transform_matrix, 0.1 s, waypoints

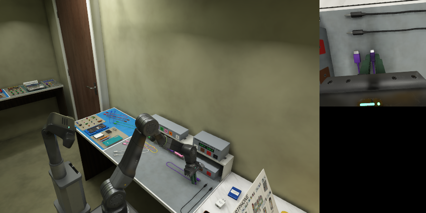R 525 -231 15, 0 -26 -97, -100 -1 0, 11. Base. Camera -330 -733 1013, 65 63 -43, 70 -72 1
matrix: 0.011 -1.000 0.000 0.525 -0.966 -0.011 -0.258 -0.231 0.258 0.003 -0.966 0.015; gripper: 0.011
base: 0.000 0.000 0.000

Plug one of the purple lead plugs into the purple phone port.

matrix: 0.011 -1.000 0.001 0.525 -0.966 -0.011 -0.258 -0.230 0.258 0.002 -0.966 0.031; gripper: 0.000
base: 0.000 -0.001 0.000
